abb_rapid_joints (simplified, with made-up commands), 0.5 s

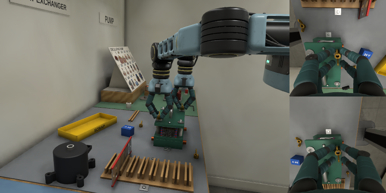R joints 81 40 -90 113 -99 87 74, 413 -106 120, 0 0 -100, -100 2 0, 10, tips 19 -13 131, 19 13 131, -19 16 131, -19 -14 131. L joints 91 18 -101 83 -88 80 64, 496 33 120, 0 0 -100, 100 -1 0, 9, tips 18 12 131, 19 -13 131, -19 -14 131, -19 13 131. Torso joints 790. Base. Camera 420 773 374, 17 -95 -25, -98 -18 3
T_ROB_R: MoveAbsJ [81.0,39.8,-89.8,113.0,-98.7,87.4,74.3], v10, fine, tool0;
T_ROB_R: g_MoveTo 10.1;
T_ROB_R: Set_thumb [18.7,-13.3,130.9];
T_ROB_R: Set_index [18.6,13.0,131.0];
T_ROB_R: Set_middle [-18.6,15.7,130.7];
T_ROB_R: Set_ring [-18.6,-13.5,130.9];
T_ROB_L: MoveAbsJ [91.1,17.8,-100.8,82.9,-87.6,79.6,64.2], v10, fine, tool0;
T_ROB_L: g_MoveTo 8.6;
T_ROB_L: Set_thumb [18.5,11.7,131.0];
T_ROB_L: Set_index [18.6,-13.1,131.0];
T_ROB_L: Set_middle [-18.6,-13.5,131.0];
T_ROB_L: Set_ring [-18.6,13.2,131.0];
Set_torso [789.6];
Set_base [0.0,0.0,0.0];

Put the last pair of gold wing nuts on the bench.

T_ROB_R: g_MoveTo 0.0;
T_ROB_R: Set_thumb [18.7,-7.8,131.0];
T_ROB_R: Set_index [18.6,6.6,130.7];
T_ROB_R: Set_middle [-18.6,8.3,130.7];
T_ROB_R: Set_ring [-18.6,-4.8,130.9];
T_ROB_L: g_MoveTo 0.0;
T_ROB_L: Set_thumb [18.5,6.8,131.1];
T_ROB_L: Set_index [18.6,-8.1,130.6];
T_ROB_L: Set_middle [-18.6,-5.7,131.0];
T_ROB_L: Set_ring [-18.6,5.4,131.0];
Set_base [0.0,0.1,0.0];
